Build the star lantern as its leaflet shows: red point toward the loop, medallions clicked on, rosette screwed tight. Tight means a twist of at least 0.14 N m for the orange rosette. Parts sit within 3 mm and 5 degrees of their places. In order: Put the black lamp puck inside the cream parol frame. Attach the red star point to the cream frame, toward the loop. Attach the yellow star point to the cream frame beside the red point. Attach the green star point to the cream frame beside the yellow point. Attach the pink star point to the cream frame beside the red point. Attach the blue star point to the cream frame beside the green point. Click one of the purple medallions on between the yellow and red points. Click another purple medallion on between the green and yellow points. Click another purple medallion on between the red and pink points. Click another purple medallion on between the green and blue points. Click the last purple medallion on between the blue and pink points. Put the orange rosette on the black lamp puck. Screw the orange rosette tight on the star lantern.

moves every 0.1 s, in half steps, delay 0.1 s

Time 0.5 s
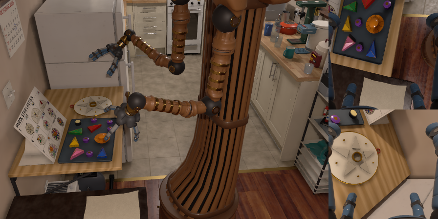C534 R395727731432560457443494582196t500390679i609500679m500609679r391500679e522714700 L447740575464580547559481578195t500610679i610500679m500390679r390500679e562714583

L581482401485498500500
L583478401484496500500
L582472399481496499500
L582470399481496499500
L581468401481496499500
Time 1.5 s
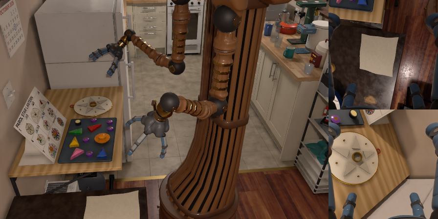C534 R395726730432560457443493582196t500390679i609500679m500609679r391500679e522714700 L479729532460589525555501584195t500610679i610500679m500390679r390500679e570714584

L511496489498500499500
L511496489
L511494489498498501500
L513494488496498501500
L513496488
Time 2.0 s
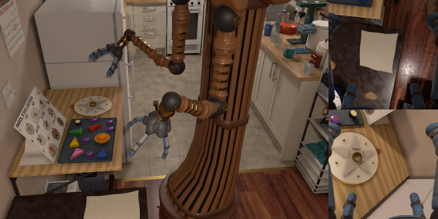C534 R395726730432560457443493582196t500390679i609500679m500609679r391500679e522714700 L482728529460589522554503584195t500610679i610500679m500390679r390500679e569714583

L511496489498500501500
L511494489498500501500
L511494489496500501500e504500493
L511496487e508500490
L511496489498500499500e508500490
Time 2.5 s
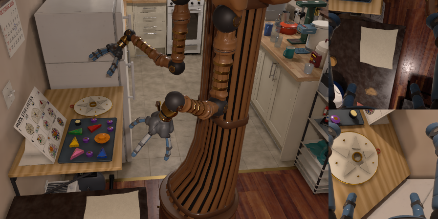C534 R395727730432560457443493582196t500390679i609500679m500609679r391500679e522714700 L484727526460589520554506584195t500610679i610500679m500390679r390500679e570714583

L513494488498498499500e508498490
L513494486e508500490
L514492484496500501500e508500490
L516490483494500502500e508500490
L518490481e509500489
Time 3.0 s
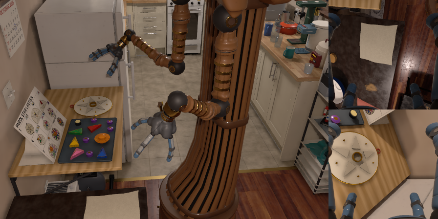C534 R395727730432560457443493582196t500390679i609500679m500609679r391500679e522714700 L487726522460590517554508584195t500610679i610500679m500390679r390500679e572714580

L519492480496498501500e509498487
L519492480496498499500e509498489
L519492480496498499500e507498488
L518492481496500501500e508500490
L518492481496500501500e508500490
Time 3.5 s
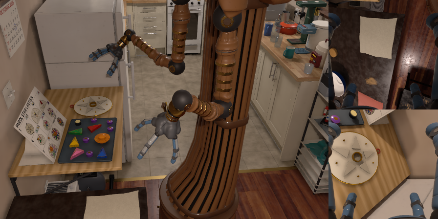C534 R395726730432560457443493582196t500390679i609500679m500609679r391500679e522714700 L491723516460591513553511584195t500610679i610500679m500390679r390500679e575713577

L518490481496498501500e508498490
L522488475494498500500e511498489
L538480458490498501500e516498481
L551474443486498502500e533494468
L560470430484496502500e545490459
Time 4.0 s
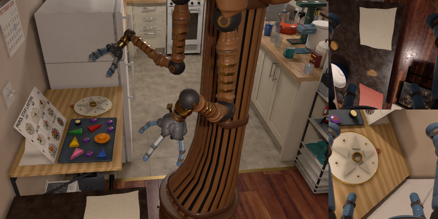C534 R395727730432560457443494582196t500390679i609500679m500609679r391500679e522714700 L500719506459591505552518584195t500610679i610500679m500390679r390500679e580713571

L570462416482496501500e555486452
L577458409478494502500
L578456406476494502500
L579456408474494503500
L574456413474494503500e548482479
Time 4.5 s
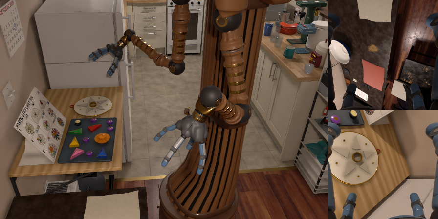C534 R395726730432560457443493582196t500390679i609500679m500609679r391500679e522714700 L520708480458590485548535580195t500610679i610500679m500390679r390500679e597707558

L565462426474494503500e541486491
L547472446478494502500e545486498
L532482466484496502500e540488503
L517490487490498503500e520494505
hold
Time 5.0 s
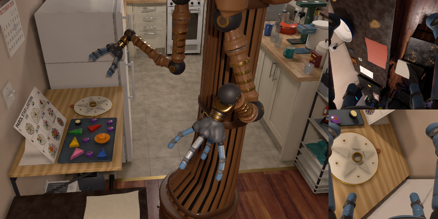C534 R395726730432560457443493582196t500390679i609500679m500609679r391500679e522714700 L531701466457585469544549575195t500610679i610500679m500390679r390500679e608703556

hold
hold
hold
hold
L503498503
hold
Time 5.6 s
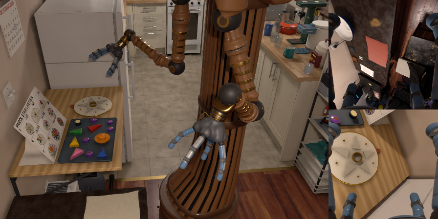C534 R395726730432560457443493582196t500390679i609500679m500609679r391500679e522714700 L531701466457585469544550575195t500610679i610500679m500390679r390500679e608704557

L503498503
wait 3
R500498500
R497494497501498502500
R494490493503494503500
R488484487504492505500
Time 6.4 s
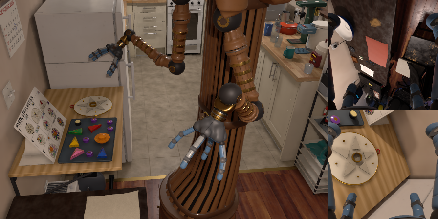C534 R395726730432560457442493581196t500390679i609500679m500609679r391500679e522714700 L531701466457585469544550575195t500610679i610500679m500390679r390500679e608704557

R482478480504490507500
R479472475506486509500
R477468469507484511500
R473464462507482511500
R471458456510478514500
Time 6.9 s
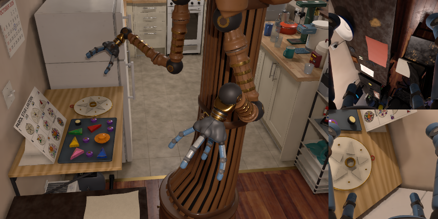C534 R389720723433557453434484574196t500390679i609500679m500609679r391500679e518714703 L531701466457585469544550575195t500610679i610500679m500390679r390500679e608704557

R469452448511474516500
R470448442511472518500
R470444436514470519500
R473440431514468521500e461492523
R475438424514466521500e459490526
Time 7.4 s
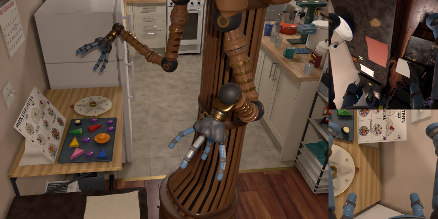C534 R380705705439554442421464550196t500390679i609500679m500609679r391500679e507712709 L531701466457585469544550575195t500610679i610500679m500390679r390500679e608704557

R481438422517464522500e455488525
R483434415518462526500e452486523
R486434412518460528500e451486524
R492434411519458530500e449482524
R497434412519458532500e447480525
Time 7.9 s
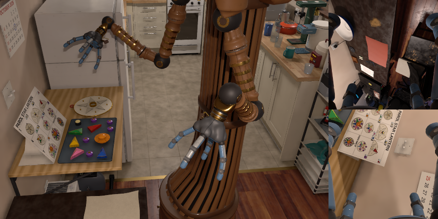C534 R375689684448552432420442517196t500390679i609500679m500609679r391500679e497709714 L531701466457585469544550575195t500610679i610500679m500390679r390500679e608704557

R502434415522458535500e447478525
R504436416523458539500e445476525
R507438419524458541500e445472525
R510438423522456544500e443470528
R513440426523456546500e443466528
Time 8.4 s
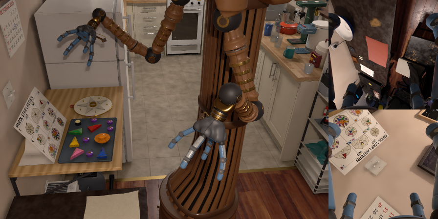C534 R375672660459553425447420472196t500390679i609500679m500609679r391500679e482703721 L531701466457585469544550575195t500610679i610500679m500390679r390500679e608704557

R514444430523458548500e445464527
R515448434524458549500e446460529
R518452437524458551500e446458531
R523456440524456551500e448456531
R526460443524456551500e450454530
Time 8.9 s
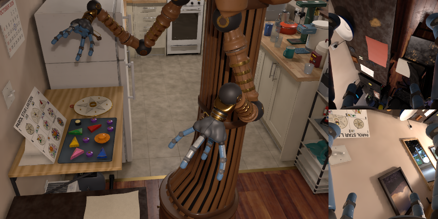C534 R379656638467555423510421439196t500390679i609500679m500609679r391500679e464690731 L531701466457585469544550575195t500610679i610500679m500390679r390500679e608704557

R526468445525456553500e452450530
R529474446524456551500e454450529
R534480451524456549500e456448529
R537488455524454549500e460446529
R536496459526454549500e462444529
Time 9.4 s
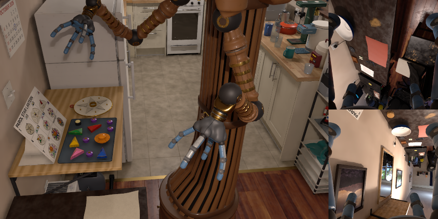C534 R385650624471559425564453439196t500390679i609500679m500609679r391500679e453678738 L531701466457585469544550575195t500610679i610500679m500390679r390500679e608704557

R538502463525456547500e462442527
R539508469524456543500e466442526
R539514475524454541500e468440525
R536518480524454541500e469440525
R536522486523456539500e473440524
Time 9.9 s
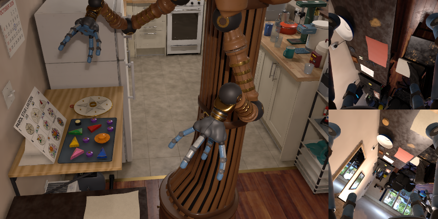C534 R395652613476566429595502469196t500390679i609500679m500609679r391500679e443662746 L531701466457585469544550575195t500610679i610500679m500390679r390500679e608704557

R535524491523456537500e475438523
R532528495522456535500e479440522
R532532502521458532500e481442520
R529534507521460530500e482440519
R527534509521460530500e484442517
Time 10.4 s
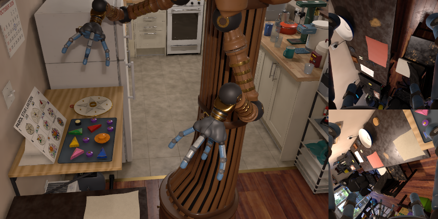C534 R404660611479573435591538514196t500390679i609500679m500609679r391500679e437646752 L531701466457585469544550575195t500610679i610500679m500390679r390500679e608704557

R526534512520462528500e486442516
R523534516519464524500e489446513
R520534521518466522500e491448513
R521534523518466520500e491446513
R519532524517468518500e492452508
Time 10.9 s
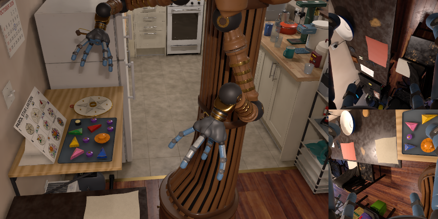C534 R410670614482580443567553552196t500390679i609500679m500609679r391500679e434630757 L531701466457585469544550575195t500610679i610500679m500390679r390500679e608704557

R517530524517470516500e493458506
R515528525514472513500e496458507
R513526525514474513500e496460507
R513524525513478511500e496462507
R513522525511480509500e497462505
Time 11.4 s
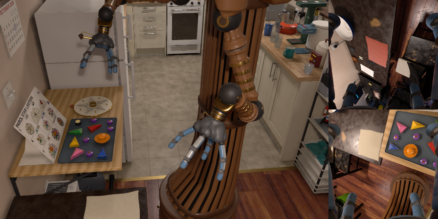C534 R414679621484585450541552575196t500390679i609500679m500609679r391500679e433618760 L531701466457585469544550575195t500610679i610500679m500390679r390500679e608704557

R511518524510482508500e497466505
R508516521508482508500e499474502
R507514519508484506500e499476502
R507510517507488504500
R506508515505492505500
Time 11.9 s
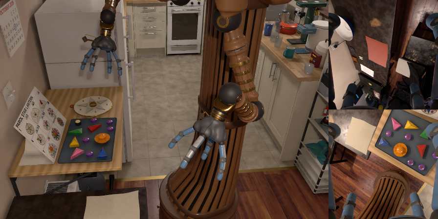C534 R417685627486588455523547585196t500390679i609500679m500609679r391500679e433610762 L531701466457585469544550575195t500610679i610500679m500390679r390500679e608704557

R506508513505492503500
R505504509502494501500
hold
R503500503
hold
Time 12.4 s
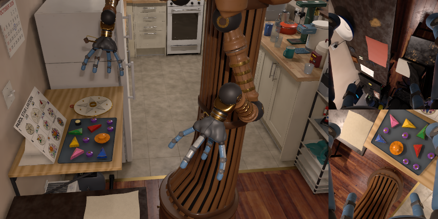C534 R417687629486589457516545588196t500390679i609500679m500609679r391500679e433608762 L531701466457585469544550575195t500610679i610500679m500390679r390500679e608704557

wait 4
R504496501
hold
hold
hold
B502502497
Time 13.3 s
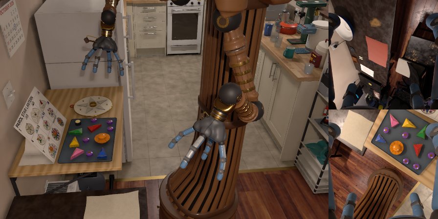C534 R418687629486589457516545588196t500390679i609500679m500609679r391500679e433608762 L531701466457585469544550575195t500610679i610500679m500390679r390500679e608704557

B508506489
B517512476
B526518464
B534524454
B541528445
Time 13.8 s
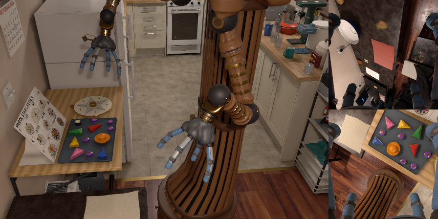C534 R411686634482589458524545586196t500390679i609500679m500609679r391500679e438608765 L510700462454584472550550571195t500610679i610500679m500390679r390500679e590704542

B546530438
R500500500 B549532434
B550533432
B550533431
B548531434
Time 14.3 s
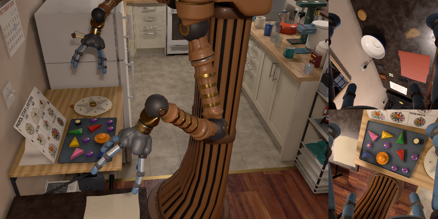C534 R394687645474589464542544579196t500390679i609500679m500609679r391500679e449608767 L453701455450585483564550558195t500610679i610500679m500390679r390500679e554704519

B544529440
B538525448
B530521457
B522516468
B514510481
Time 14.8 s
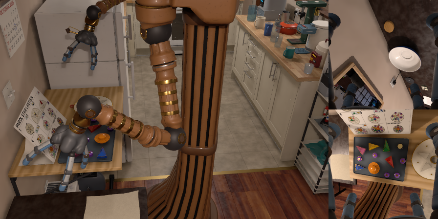C534 R379687661467590470559544568196t500390679i609500679m500609679r391500679e462608769 L394701463447585495576549542195t500610679i610500679m500390679r390500679e506704503

B505504493
hold
hold
hold
hold
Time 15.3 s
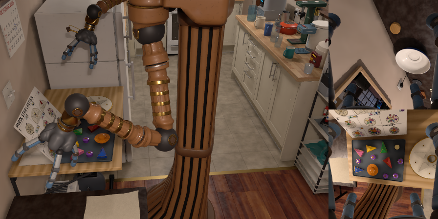C534 R380686664466589471560545566196t500390679i609500679m500609679r391500679e463608768 L391700465447585496576550541195t500610679i610500679m500390679r390500679e503704502

hold
hold
hold
hold
hold
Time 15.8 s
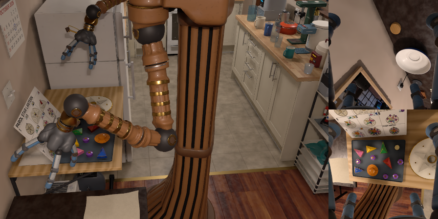C534 R379687663466589471560544566196t500390679i609500679m500609679r391500679e462608768 L389701465447585496577550541195t500610679i610500679m500390679r390500679e503704502

R504500501
R502508499e498510499 L502508499e497508497
R500520500e498522499 L500520500e497520497
R500532500e498534499 L500534500e499534496
R502542499e498542499 L502544499e500542500
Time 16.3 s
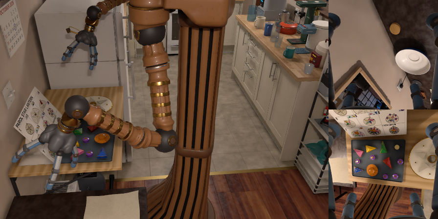C534 R379689663466589471560545566196t500390679i609500679m500609679r391500679e462610768 L390703465447585496577550541195t500610679i610500679m500390679r390500679e503706502

R504552499e498550499 L504552501e500546508
R504550501e498550499 L504548501e498544509
R504542501e498544499 L502542501e499542502
R502538501e498540499 L502538501e497540497
R502538499e498540499 L502538499e499540496
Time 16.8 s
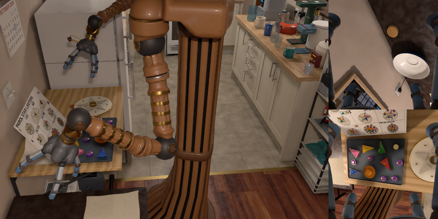C534 R379703663466589471560545566196t500390679i609500679m500609679r391500679e462625768 L390717465447585496576550541195t500610679i610500679m500390679r390500679e503720504

R502538499e498540499 L502538499e499538496
R504538499e498540499 L502538499e499538496
R504538501e498540499 L504538501e498540499
R502538501e498540499 L504538501e499540496
R502538499e498540499 L502538501e499540496
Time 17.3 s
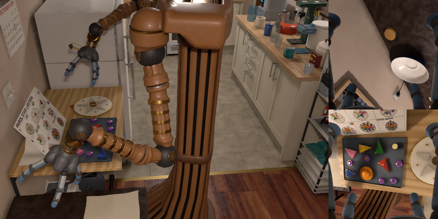C534 R379713663466589471560544566196t500390679i609500679m500609679r391500679e462634768 L390727465447585496577550541195t500610679i610500679m500390679r390500679e503729504

R502536499e498540499 L502536499e498538494
R502528499e498534501 L502530499e497536488
R502516499e498522501 L502518499e496524486
hold
hold
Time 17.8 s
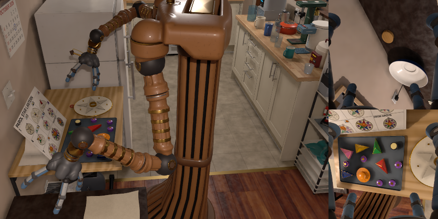C534 R379722663466589471560545566196t500390679i609500679m500609679r391500679e462643768 L390736465447585496577550541195t500610679i610500679m500390679r390500679e503739502

R504500501
hold
hold
R497520497497510497500t500505500i495500500m500495500r505500500
R492544494494522491500t500511500i490500500m500490500r510500500
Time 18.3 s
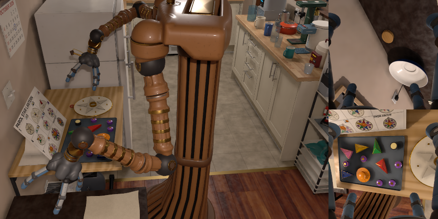C534 R379722663466589471561545566196t500390679i609500679m500609679r391500679e462645768 L390736465447585496576550541195t500610679i610500679m500390679r390500679e503739502

R488564493491536484500t500512500i488500500m500489500r512500500
R483576492490550478500t500509500i489500500m500489500r511500500
R478580487491558474500t500506500i489500500m500489500r511500500
R478580487493562473500t500505500i489500500m500489500r511500500
R478576487496562472500t500505500i489500500m500489500r511500500
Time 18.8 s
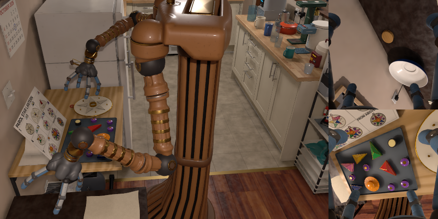C534 R374741661473593476590534529168t500405679i592500679m500592679r408500679e453663760 L390736465447585496577550541195t500610679i610500679m500390679r390500679e503739502

R478574487497564474500t500506500i489500500m500489500r511500500
R477570485499564475500t500508500i489500500m500489500r511500500
R478568487502566477500t500508500i489500500m500489500r511500500
R478564487504566478500t500509500i489500500m500489500r511500500
R478562487505566480500t500509500i489500500m500489500r511500500
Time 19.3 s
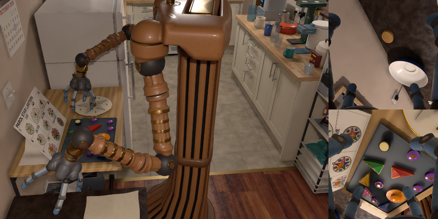C534 R368760658484598486596512475143t500415679i577500679m500578679r423500679e444677749 L390736465447585496577550541195t500610679i610500679m500390679r390500679e503739502

R480556489505568482500t500509500i488500500m500488500r512500500
R483552490508568483500t500509500i488500500m500488500r512500500
R486544494509566487500t500509500i488500500m500488500r512500500e471532448
R490534494508562490500t500511500i488500500m500488500r512500500e478526456
R495524497505550495500t500512500i487500500m500487500r513500500
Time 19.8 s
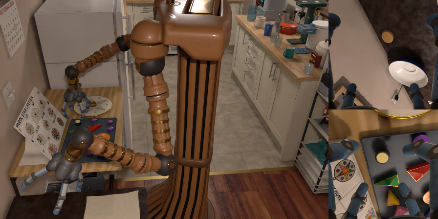C534 R363776656497600497562499422113t500429679i561500679m500561679r439500679e435689734 L390736465447585496577550541195t500610679i610500679m500390679r390500679e503739502

R499514498503534497500t500512500i487500500m500487500r513500500
R502504501502516499500t500513500i487500500m500487500r513500500
R502502501501504502500t500513500i487500500m500487500r513500500
Rt500513500i493500500m500489500r507500500
Rt500513499i494500499m500494499r506500499
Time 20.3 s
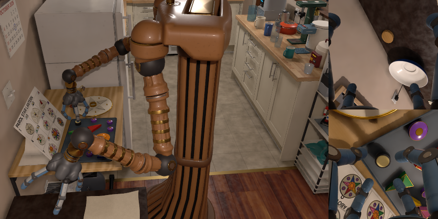C534 R362780655500600500538500407075t500448679i542500679m500543679r458500679e434693729 L390736465447585496576550541195t500610679i610500679m500390679r390500679e503739502

Rt500513499i496500499m500496499r504500499
Rt500503499i493500498m500494498r507500498
R503498503t500507497i482500494m500484494r518500494
Rt500503500i499500500m500499500r501500500
Rt500506499i495500498m500495498r505500498
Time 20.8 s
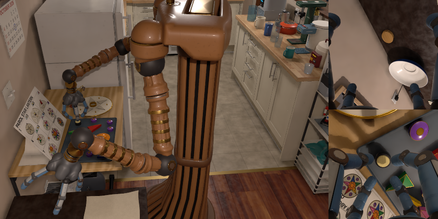C534 R362780655500600500538500408050t500462678i532500677m500531677r468500677e434693730 L390736465447585496576550541195t500610679i610500679m500390679r390500679e503739502

Rt500512496i488500494m500488494r512500494
Rt500500501i505500502m500506502r495500502
hold
hold
Ri506500502r494500502
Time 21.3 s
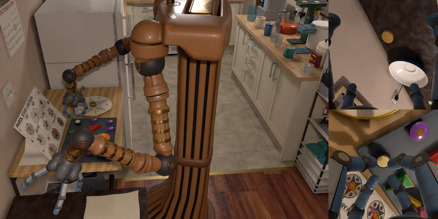C534 R362780655500600500538500408042t500468677i529500677m500529677r471500677e434693730 L390736465447585496576550541195t500610679i610500679m500390679r390500679e503739502

hold
hold
R502508501
R503520503
R503530503
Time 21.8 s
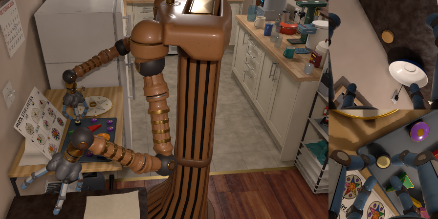C534 R362781655500600500538500408050t500466679i534500679m500535679r466500679e434694730 L390736465447585496576550541195t500610679i610500679m500390679r390500679e503739502

R503532503500502500500
R502528501
R502524501500500500500
R502514501
R502508501
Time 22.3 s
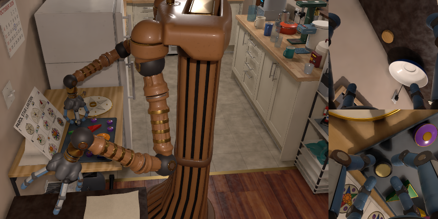C534 R362789656501600500538500407050t500466679i534500679m500535679r466500679e435697727 L390736465447585496577550541195t500610679i610500679m500390679r390500679e503739502

hold
hold
hold
Rt500505500i495500500m500495500r505500500
Rt500511500i489500500m500490500r511500500
Rt500503499i496500499m500496499r504500499
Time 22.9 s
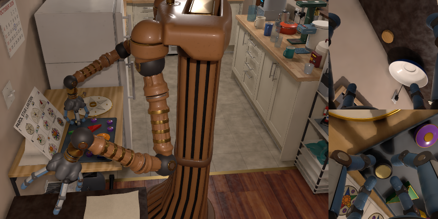C534 R362790656500600500538500407046t500468679i533500679m500533679r467500679e435698727 L390736465447585496576550541195t500610679i610500679m500390679r390500679e503739502

Rt500509496i486500494m500486494r514500494
Rt500515492i478500488m500477488r522500488
Rt500519491i472500485m500472485r528500485
R502486501m500474486
R503464503t500517491
